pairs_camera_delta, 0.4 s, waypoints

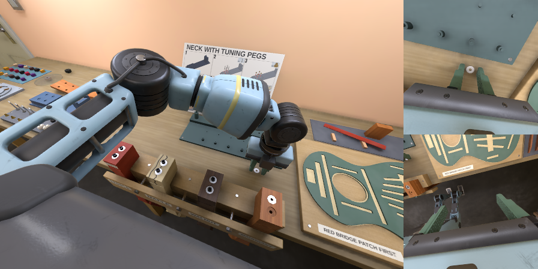R 403 124 80, 0 67 75, 94 25 -23, 110. L 184 113 480, -1 67 75, 94 26 -22, 28. Base. Head 20 48. Camera 445, 0 -67 -74

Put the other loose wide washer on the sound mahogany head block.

R: position x=+0 y=+0 z=+0 | L: position x=+0 y=+1 z=+1 grip=-28 | base forward=+0 left=+0 turn_left=+0.0 | head pan=-0.1 tilt=+0.0
